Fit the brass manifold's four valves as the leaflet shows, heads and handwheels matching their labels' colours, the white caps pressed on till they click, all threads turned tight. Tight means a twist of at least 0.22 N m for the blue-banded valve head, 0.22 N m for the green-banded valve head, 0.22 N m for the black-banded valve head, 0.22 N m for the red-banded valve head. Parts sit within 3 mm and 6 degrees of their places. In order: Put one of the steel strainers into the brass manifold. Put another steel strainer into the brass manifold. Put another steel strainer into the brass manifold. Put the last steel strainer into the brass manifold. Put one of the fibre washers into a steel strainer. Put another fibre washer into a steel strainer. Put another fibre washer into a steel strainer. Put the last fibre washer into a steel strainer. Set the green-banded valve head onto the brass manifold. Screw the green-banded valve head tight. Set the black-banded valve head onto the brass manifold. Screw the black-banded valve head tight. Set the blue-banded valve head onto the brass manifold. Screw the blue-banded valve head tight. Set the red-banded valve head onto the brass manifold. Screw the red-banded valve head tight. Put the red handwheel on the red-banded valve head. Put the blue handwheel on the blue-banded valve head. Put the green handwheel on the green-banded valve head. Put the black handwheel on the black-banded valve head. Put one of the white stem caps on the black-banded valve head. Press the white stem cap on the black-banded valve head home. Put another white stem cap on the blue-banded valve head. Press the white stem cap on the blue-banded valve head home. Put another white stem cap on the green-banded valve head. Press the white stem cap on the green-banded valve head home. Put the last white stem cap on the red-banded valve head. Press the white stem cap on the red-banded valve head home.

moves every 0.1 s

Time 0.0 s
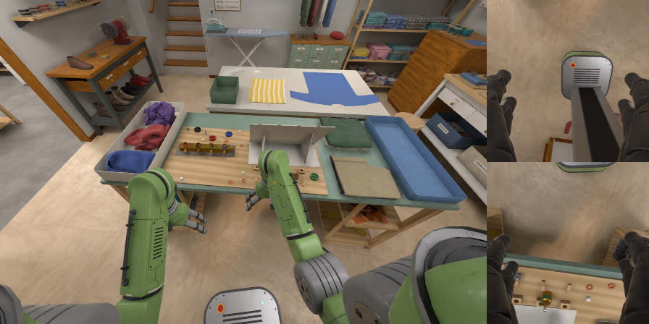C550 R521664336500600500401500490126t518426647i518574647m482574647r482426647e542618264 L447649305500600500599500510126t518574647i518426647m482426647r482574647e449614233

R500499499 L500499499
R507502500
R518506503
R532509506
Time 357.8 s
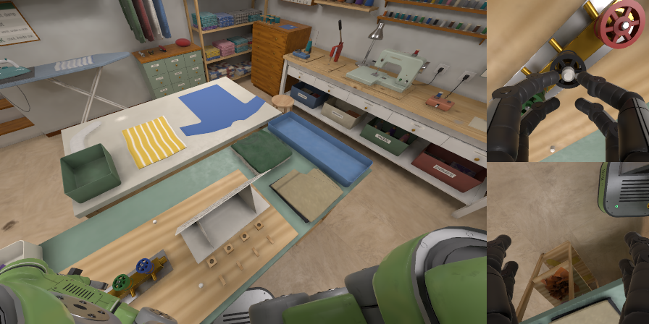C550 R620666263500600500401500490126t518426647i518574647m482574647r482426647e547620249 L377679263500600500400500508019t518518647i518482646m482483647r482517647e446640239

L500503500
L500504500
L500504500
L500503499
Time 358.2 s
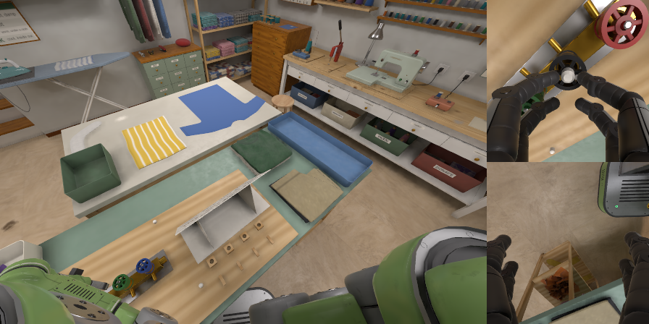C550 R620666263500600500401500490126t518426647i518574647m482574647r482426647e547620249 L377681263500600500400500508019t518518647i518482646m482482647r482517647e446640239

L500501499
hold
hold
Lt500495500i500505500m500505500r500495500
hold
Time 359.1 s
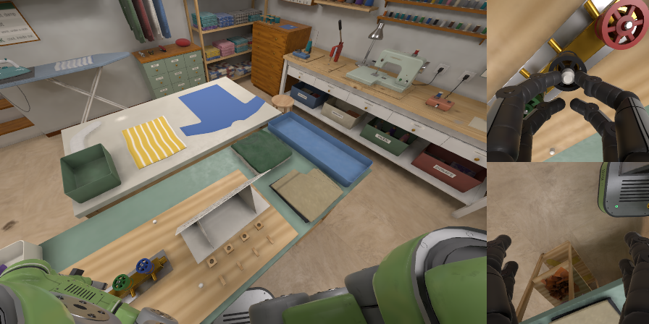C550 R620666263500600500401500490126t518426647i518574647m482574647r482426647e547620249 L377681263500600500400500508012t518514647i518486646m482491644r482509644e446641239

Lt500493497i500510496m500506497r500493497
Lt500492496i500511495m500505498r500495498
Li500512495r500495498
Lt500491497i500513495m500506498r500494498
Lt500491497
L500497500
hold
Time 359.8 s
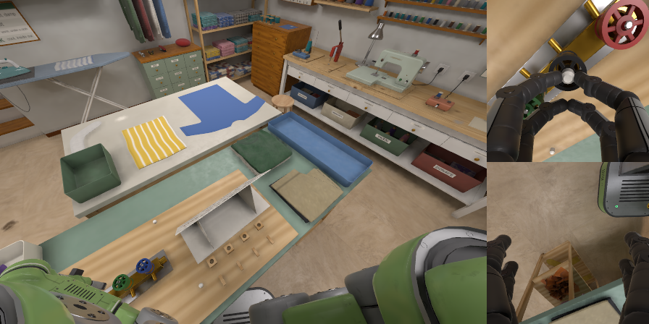C550 R620666263500600500401500490126t518426647i518574647m482574647r482426647e547620249 L377681263500600500400500508011t518513647i518486646m482494644r482506644e446640239

hold
L499491501t500493497i500509496m500504498r500496498
L497485505t500498499i500503499m500501499r500499499
L491488518t500503501i500499500m500499500r500501500
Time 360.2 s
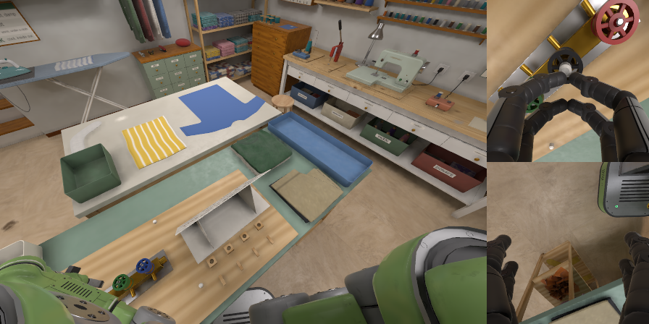C550 R620666263500600500401500490126t518426647i518574647m482574647r482426647e546620249 L375677265500600500400500508003t518509645i518490645m482493644r482506644e445639240

L485496532t500509502i500491502m500494501r500507501
L486503542t500510501i500490501m500489502r500511502
L491509548i500493501m500489502r500511502
L499512551m500492502r500508502
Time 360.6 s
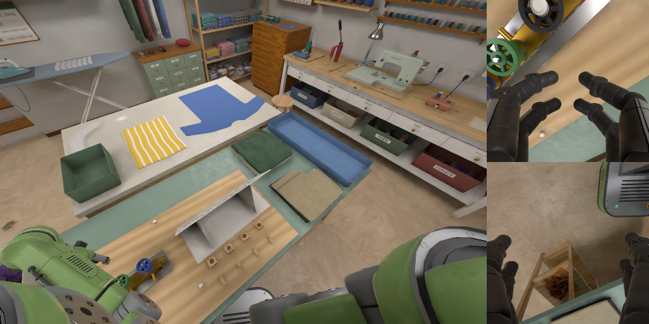C550 R621666263500600500401500490126t518426647i518574647m482574647r482426647e547620249 L371679284500600499400500508024t518520646i518481646m482483646r482517645e435639246

L507512551
L513513549m500498501
L517514547r500501500
L520514546m500499500r500501500
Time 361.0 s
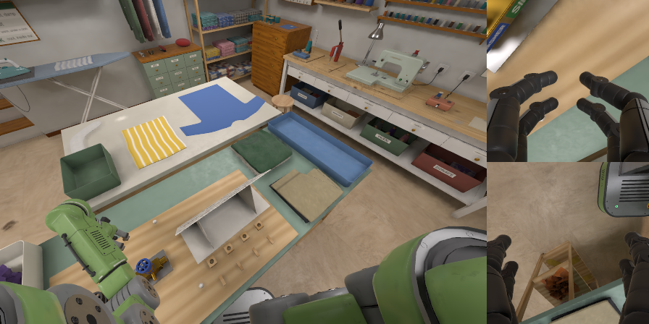C550 R620666263500600500401500490126t518426647i518574647m482574647r482426647e547620249 L376685305500600499400500508025t518521646i518480647m482480647r482520646e431641254

L523514545
L524515544
L525515543
L526514542
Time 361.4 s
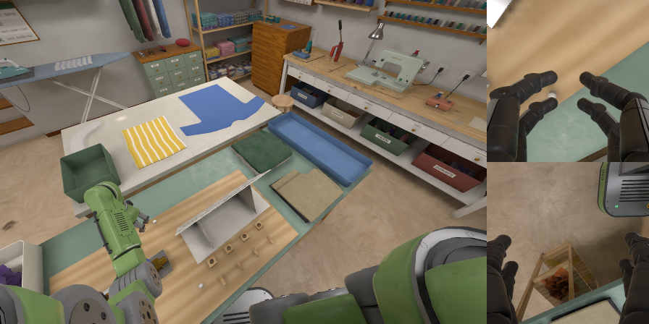C550 R620666263500600500401500490126t518426647i518574647m482574647r482426647e547620249 L386692325500600499400500508025t518521646i518480647m482480647r482520646e430640262

L524514541
L519511533
L512508523
L506504511
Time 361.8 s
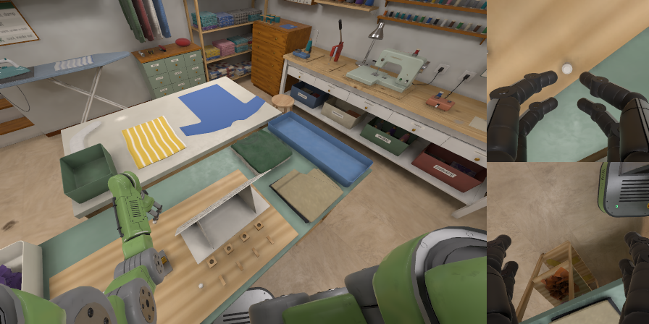C550 R620666262500600500401500490126t518426647i518574647m482574647r482426647e547620248 L393696338500600499400500508025t518521646i518480647m482480647r482520646e430638270

hold
L500499499
L500499499
L500501499
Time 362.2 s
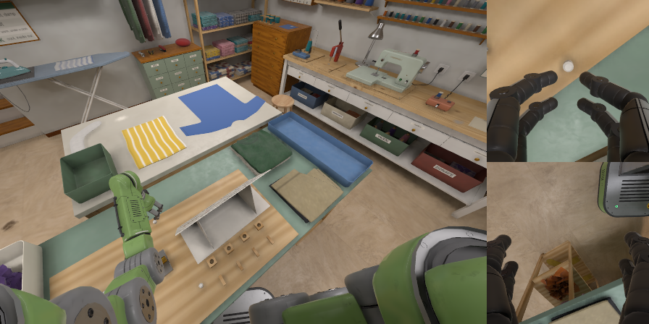C550 R620666263500600500401500490126t518426647i518574647m482574647r482426647e547620249 L393696338500600500400500508025t518521646i518480647m482480647r482520646e430638271

L500508499
L499514499
L500517499
L500517499
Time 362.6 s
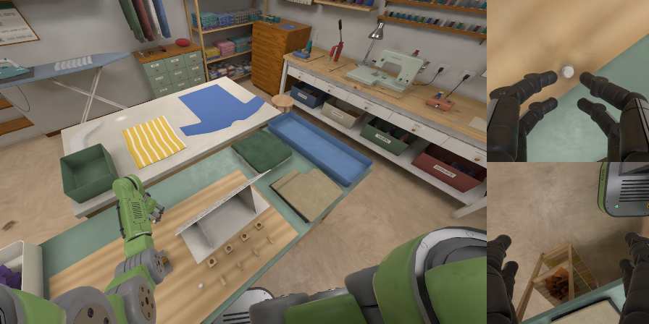C550 R620666263500600500401500490126t518426647i518574647m482574647r482426647e547620248 L393703338500600500400500508025t518521646i518480647m482480647r482520646e430639271

L500514499
L500511499
L500505499
hold
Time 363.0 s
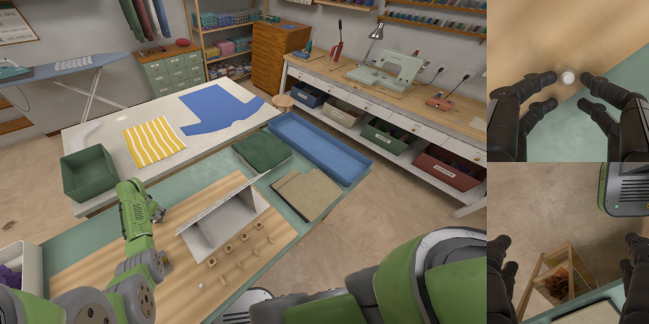C550 R620666263500600500401500490126t518426647i518574647m482574647r482426647e547620248 L393707338500600500400500508025t518521646i518480647m482480646r482520646e430639271

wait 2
Lt500498500i500503500m500502500r500498500
Lt500495500i500505500m500505500r500495500
Li500505500
Lt500495500i500505500m500505500r500495500
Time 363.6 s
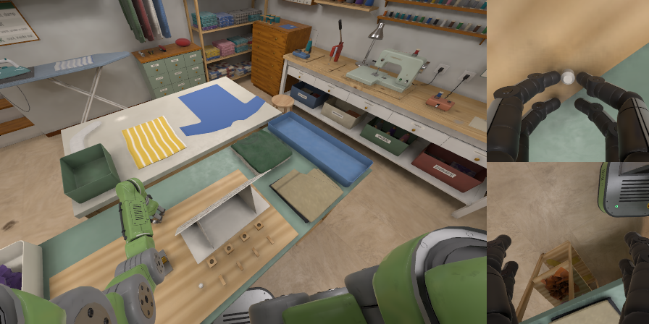C550 R620666263500600500401500490126t518426647i518574647m482574647r482426647e547620248 L393707338500600500400500508016t518516646i518484647m482484647r482516646e430639271

Lt500495500i500505500m500505500r500495500
Li500505500m500505500r500495500
Lt500501500i500501500m500505500r500495500
Lm500505500r500495500
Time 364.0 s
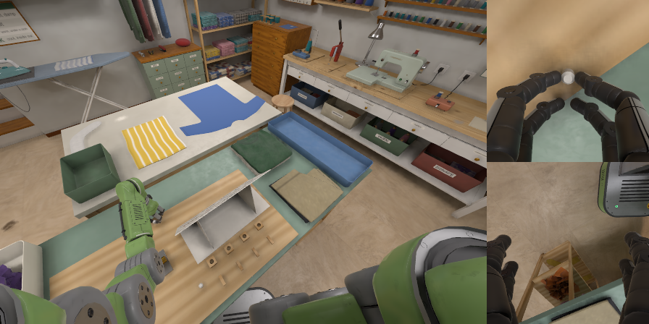C550 R620666263500600500401500490126t518426647i518574647m482574647r482426647e547620249 L393706338500600500400500508014t518515647i518485647m482489647r482511647e430639271

Lm500505500r500495500
Lm500505500r500495500
Lt500498499i500504498m500502499r500498499
Lt500494498i500510497m500506497r500494497
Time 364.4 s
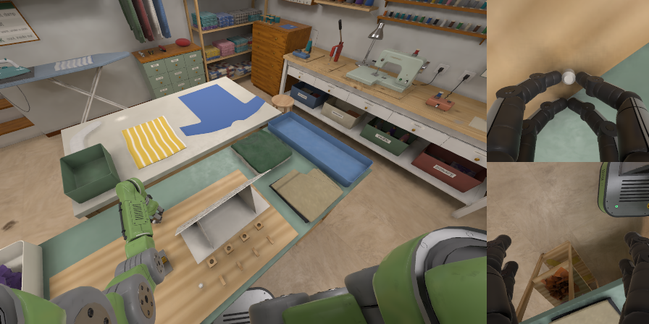C550 R620666263500600500401500490126t518426647i518574647m482574647r482426647e547620248 L393707338500600500400500508014t518516647i518485647m482493647r482507647e430639271

Lt500491497i500514495m500510495r500490495
Lt500491497i500512496
hold
hold
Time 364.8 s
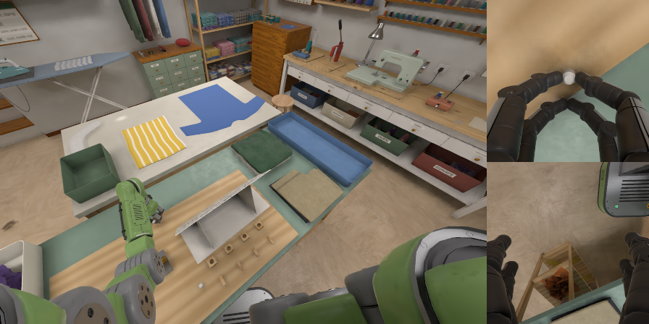C550 R620666263500600500401500490126t518426647i518574647m482574647r482426647e547620248 L393707338500600500400500508011t518514646i518487647m482494646r482506646e430639271

L500494500
L500487501
L498476508500501500500
L495467518
